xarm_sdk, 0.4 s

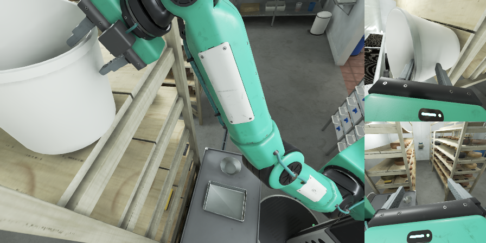R 269 -327 1663, 76 62 -19, 65 -75 15, 110. L 431 711 2043, 55 71 -44, -27 -34 -90, 53. Camera 96 680 2190, 60 -18 -78, -46 -88 -14
right.set_servo_cartesian([269.1, -327.4, 1662.9, 141.3, -75.7, 78.6])
right.set_gripper_position(850)
left.set_servo_cartesian([431.1, 710.6, 2042.9, -115.8, 0.2, -38.1])
left.set_gripper_position(408)

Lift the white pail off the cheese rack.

right.set_servo_cartesian([267.0, -327.2, 1663.6, 140.8, -75.6, 79.1])
left.set_servo_cartesian([411.4, 691.4, 2008.9, -126.1, 0.6, -37.8])
left.set_gripper_position(312)
